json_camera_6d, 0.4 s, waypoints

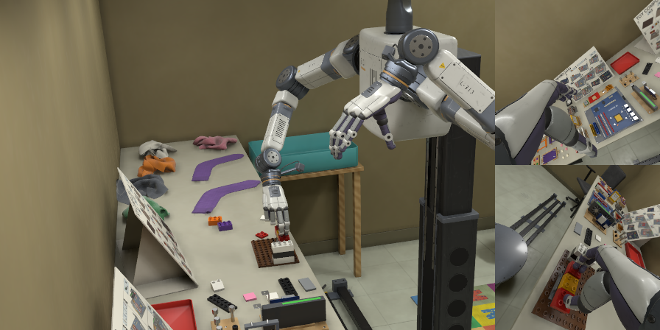R 109 202 2007, 7 95 30, 12 29 -95, 51, tips 16 12 124, 24 78 125, 7 78 125, -10 40 66, -22 39 60. L 234 -36 1268, 7 94 34, 98 -12 14, 96, tips 15 12 123, 21 -106 124, 4 -106 125, -13 -107 122, -28 -104 102. Base. Camera 948, -7 -94 -34
{"right": {"position": [0.109, 0.202, 2.007], "rotation": [0.990, -0.106, 0.097, 0.125, 0.292, -0.948], "gripper": 0.051, "thumb": [0.016, 0.012, 0.124], "index": [0.024, 0.078, 0.125], "middle": [0.007, 0.078, 0.125], "ring": [-0.010, 0.040, 0.066], "little": [-0.022, 0.039, 0.060]}, "left": {"position": [0.234, -0.036, 1.268], "rotation": [-0.169, -0.324, 0.931, 0.983, -0.119, 0.137], "gripper": 0.096, "thumb": [0.015, 0.012, 0.123], "index": [0.021, -0.106, 0.124], "middle": [0.004, -0.106, 0.125], "ring": [-0.013, -0.107, 0.122], "little": [-0.028, -0.104, 0.102]}, "base": [0.000, 0.000, 0.000]}

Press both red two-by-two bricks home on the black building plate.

{"right": {"position": [0.111, 0.215, 2.015], "rotation": [0.989, -0.112, 0.093, 0.124, 0.302, -0.945], "gripper": 0.048, "thumb": [0.014, 0.017, 0.124], "index": [0.024, 0.079, 0.125], "middle": [0.006, 0.079, 0.125], "ring": [-0.010, 0.040, 0.066], "little": [-0.021, 0.039, 0.059]}, "left": {"position": [0.231, -0.036, 1.269], "rotation": [-0.168, -0.322, 0.931, 0.983, -0.121, 0.136], "gripper": 0.096, "thumb": [0.015, 0.012, 0.123], "index": [0.021, -0.106, 0.124], "middle": [0.004, -0.106, 0.125], "ring": [-0.013, -0.107, 0.122], "little": [-0.028, -0.104, 0.102]}, "base": [0.000, 0.000, 0.000]}
